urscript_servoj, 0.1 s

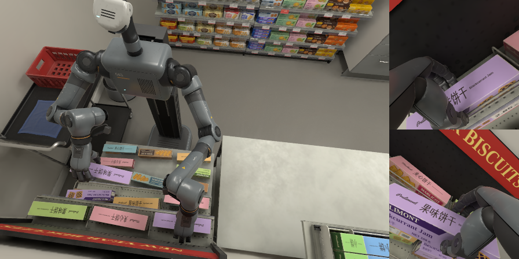R joints 50 36 -38 127 30 -106 62, 543 -54 506, 13 1 -99, 99 5 13, 47, tips 17 16 123, 27 80 125, 6 79 125, -15 79 122. L joints 39 39 -7 92 37 -91 21, 670 322 430, -5 -6 -100, -100 -3 5, 48, tips 17 -13 124, 26 -78 125, 6 -78 124, -15 -77 121. Torso joints 774. Base. Camera 662 366 1254, -44 -7 -89, -18 98 1
servoj([0.8800, 0.6340, -0.6572, 2.2186, 0.5206, -1.8488, 1.0806]) # right
rq_move(130) # right
set_thumb([0.017, 0.016, 0.123]) # right
set_index([0.027, 0.080, 0.125]) # right
set_middle([0.006, 0.079, 0.125]) # right
set_ring([-0.015, 0.079, 0.122]) # right
servoj([0.6783, 0.6736, -0.1238, 1.6100, 0.6536, -1.5825, 0.3719]) # left
rq_move(127) # left
set_thumb([0.017, -0.013, 0.124]) # left
set_index([0.026, -0.078, 0.125]) # left
set_middle([0.006, -0.078, 0.124]) # left
set_ring([-0.015, -0.077, 0.121]) # left
set_torso([0.774])
set_base([0.000, 0.000, 0.0000])

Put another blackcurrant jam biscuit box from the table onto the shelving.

servoj([0.8794, 0.6342, -0.6555, 2.2208, 0.5213, -1.8499, 1.0811]) # right
rq_move(170) # right
set_thumb([0.019, 0.032, 0.120]) # right
set_index([0.027, 0.070, 0.124]) # right
set_middle([0.006, 0.075, 0.124]) # right
set_ring([-0.016, 0.078, 0.122]) # right
servoj([0.6748, 0.6762, -0.1187, 1.6245, 0.6553, -1.5921, 0.3758]) # left
rq_move(122) # left
set_thumb([0.017, -0.012, 0.124]) # left
set_index([0.026, -0.080, 0.125]) # left
set_middle([0.006, -0.080, 0.124]) # left
set_ring([-0.015, -0.079, 0.121]) # left
set_base([0.000, 0.000, 0.0001])
